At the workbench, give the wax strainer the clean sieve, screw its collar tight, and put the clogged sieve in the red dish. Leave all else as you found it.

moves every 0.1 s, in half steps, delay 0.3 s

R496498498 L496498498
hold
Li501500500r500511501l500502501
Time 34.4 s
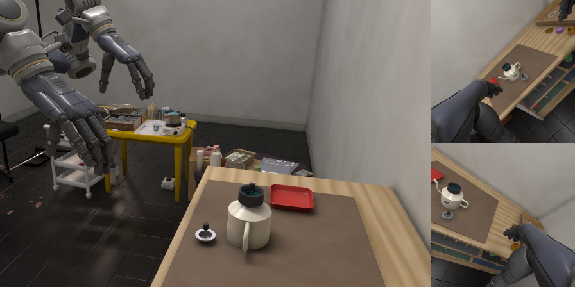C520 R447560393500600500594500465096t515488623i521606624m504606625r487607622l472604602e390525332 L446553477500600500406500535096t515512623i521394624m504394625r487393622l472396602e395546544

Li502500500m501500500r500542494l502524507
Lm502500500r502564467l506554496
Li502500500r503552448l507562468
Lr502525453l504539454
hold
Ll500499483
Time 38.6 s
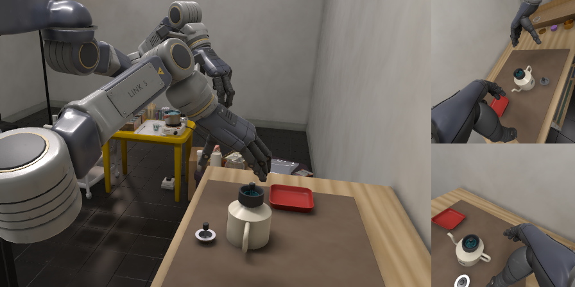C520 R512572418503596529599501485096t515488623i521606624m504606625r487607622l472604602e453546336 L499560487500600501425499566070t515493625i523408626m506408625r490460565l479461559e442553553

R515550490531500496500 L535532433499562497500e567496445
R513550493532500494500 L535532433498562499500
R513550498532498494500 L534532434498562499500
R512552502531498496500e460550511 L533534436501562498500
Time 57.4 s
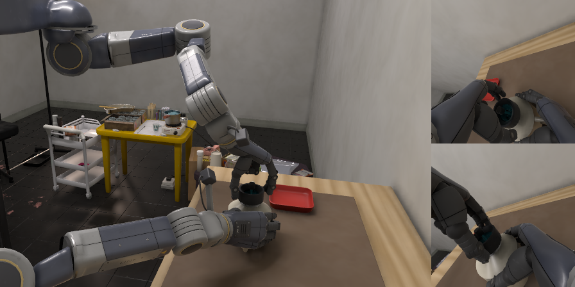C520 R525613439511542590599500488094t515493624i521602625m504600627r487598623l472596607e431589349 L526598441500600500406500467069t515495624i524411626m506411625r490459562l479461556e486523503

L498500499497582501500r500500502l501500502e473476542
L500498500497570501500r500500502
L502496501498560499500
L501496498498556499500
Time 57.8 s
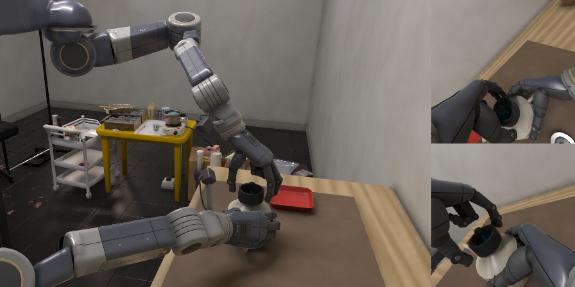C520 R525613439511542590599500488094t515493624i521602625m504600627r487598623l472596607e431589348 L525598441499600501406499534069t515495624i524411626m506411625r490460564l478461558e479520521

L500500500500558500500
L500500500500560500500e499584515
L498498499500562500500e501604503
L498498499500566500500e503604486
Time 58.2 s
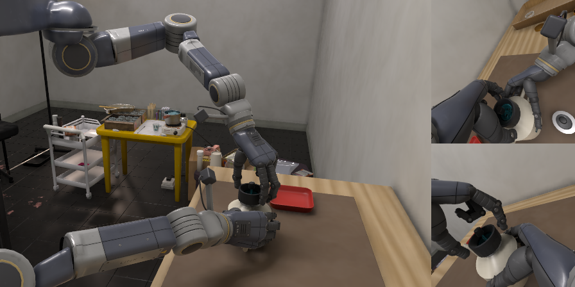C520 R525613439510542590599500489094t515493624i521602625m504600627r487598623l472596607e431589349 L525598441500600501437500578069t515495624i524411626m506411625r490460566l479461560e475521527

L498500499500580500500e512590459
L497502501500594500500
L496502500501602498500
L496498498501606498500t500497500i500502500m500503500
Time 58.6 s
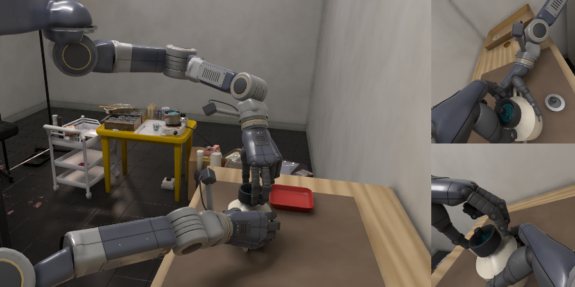C520 R525613439511542590599500488094t515493624i521602625m504600627r487598623l472596607e431589349 L526598441500600500481500598069t515495624i524411626m506411625r490460566l479461560e475541528

Rt501543501i499476503m499483500r501496500 L498496499500588500500t500489500i500510500m500511500e538476402
L498496499500560500500t500488500i500511500m500512500
L497498501501532498500t500490500i500510500m500506500
L497498501501512498500i499500500r500500499l500500499
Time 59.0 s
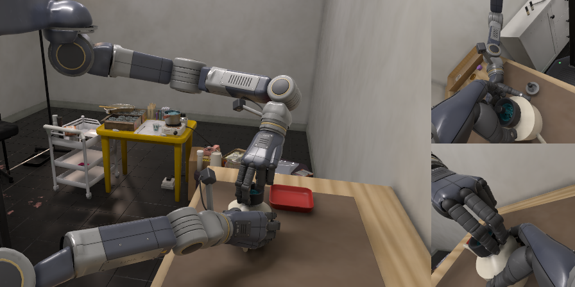C520 R525613439511542590599500488094t515493624i521602625m504600627r487598623l472596607e431589349 L525598441500600500547500588068t515495624i524412626m506412625r490460566l479461560e482547511

Rm500482500r501495501 L497498501t501475496i499506499m500508498r500500497l500500498
Lt503460489i498515497m500516495l501500497
Lt503458488i499518497m500518494r500500497
L496498498502484501500t504456485i498523495m500523493r500500497l501499497
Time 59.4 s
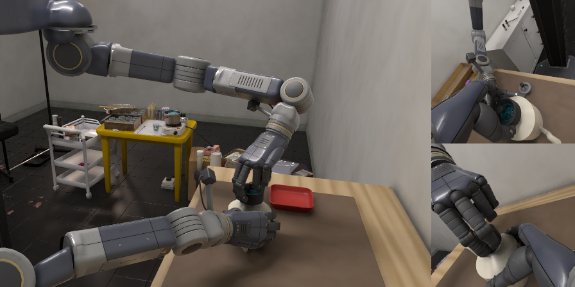C520 R525613439511542590599500488093t515493624i521602625m503600627r488598622l472596607e431589349 L526598441500600499571501571053t515488625i523420626m506420626r490460566l479461559e485545501

L496498498502464501500r500500497
L498500499501434498500t504458487i498521496m499522494r500500497l500500498e475514573
L497500501501408498500t503462489i498518497m499519495r500500497l500500498
L499500502498400499500t502467492i499515498m499516496l500500498e459510591
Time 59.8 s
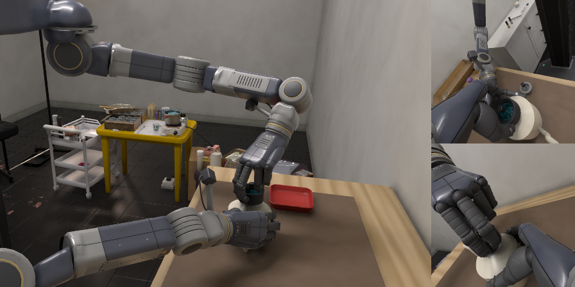C520 R525613439511542590599500488093t515493624i521601625m504600627r488598623l472596607e431589348 L526598441500600500567500574050t515485625i524421625m506421625r490460562l479461557e485545503

L499500502498400499500t501474494i499512498m500513497r500499497l500499498
L499498502500408500500t501479496i499509499m500510498l500499498
L500500500500418500500t501482497i499508499m500509498e483466536
L498500499500424500500i499509499m500511498r500499499l500499499
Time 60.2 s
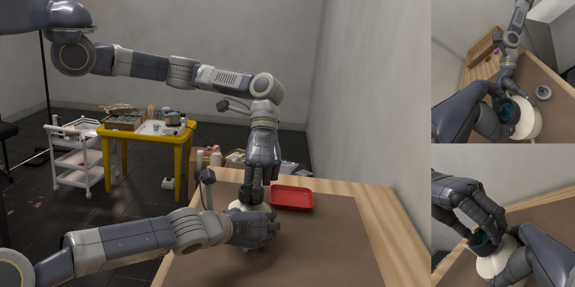C520 R525613439511542590599500488093t515493624i521602625m504600627r488598623l472596607e431589348 L526598441500600500502500600050t515486625i524421625m506421625r490460559l479460553e478547521

L497500501500428500500t501475495i499512498m500513497l500499499e498474508
L499500502500428500500t502466492i498516498m499517496r499499499
L499500502500428500500t503461489i498519497m499520495r499499499
L497500501500426500500t503459488i498519496m499521494
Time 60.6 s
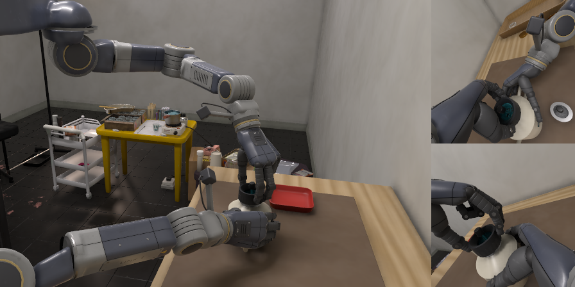C520 R525613439511542590599500488093t515493624i521602625m504600627r488598623l472596607e431589348 L526598442500600501444500583051t515486624i524420625m506421625r490458557l478459552e473541531

L499500502500416500500t503460488m500520494e529500454
L499500502500408500500t503462489
Rr500496501 L499498502500400500500t503465490i498516497m500518495r500499500e540506419
L499498502500394500500t502468492i498515498m499516496
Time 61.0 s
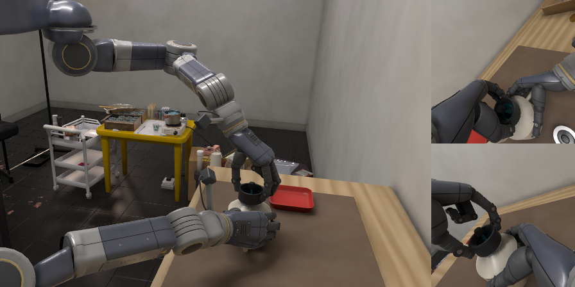C520 R525613439511542590599500488093t515493624i521602625m504600627r488598623l472596607e431589348 L525598442500600500409500540050t515486624i524421625m506421625r490458556l478458551e475539528

L499498502502390501500t502472494i498513499m499514497e534512396
L497498501502390501500t502474495i498511499m499513497
L496500503502390501500t502475495i498510498m500512497e518506397
L496500503502390501500t502477496m500511497e514472401
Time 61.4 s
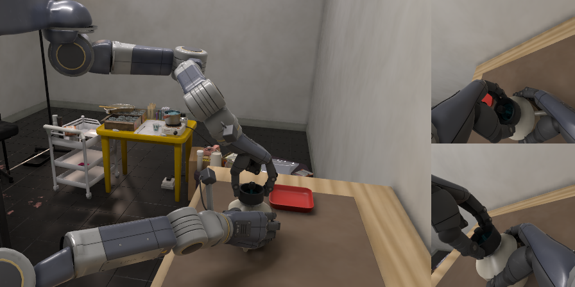C520 R525613439511542590599500488093t515493624i521602625m504600627r488598623l472596607e431589349 L525598442500600499406500465050t515486624i525421625m506421625r490457556l478458551e483540512

L495500502502390501500i499510499e507452409
L495500502501396498500t501481497i499508499m500509498e502454415
L497498501501418498500t500493500i500503500m500503500e497468437
L497498501498448499500t499501500i500499500m500499500
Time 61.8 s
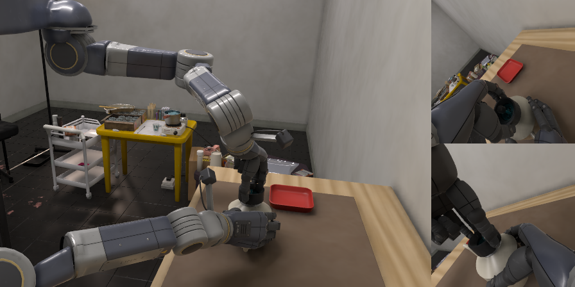C520 R525613439510542590599500489093t515493624i521601625m504600627r488598623l472596607e432589349 L525598442499600500464500407051t516487624i524421625m506421625r490457556l478458551e488539490

L497498501498492499500t499502500i500498500m500498500e497490492
L498500504500534500500t500503500i500497500m500497500
L499498502500572500500t500504500i500496500m500496500
L500498500500596500500t499508500i500492500m500492500r500502503l500501504e502468557
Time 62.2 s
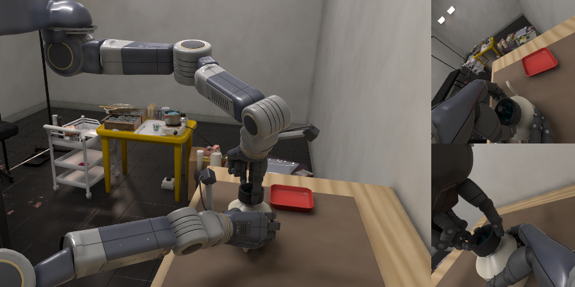C520 R525613439510542590599500489093t515493624i521601625m504600627r488598623l472596607e431589348 L525597441500600500515500401054t516488625i524420625m506420625r490457556l478458551e487533477

L499498502500606500500t499506500i499494500m500494500r500501503l500501503
L499500502499608502500t499503500r500502507l501502506
L500500500499608502500r500500504l500501503
L498498499500610500500t500499500r500500504l500500503e481478592
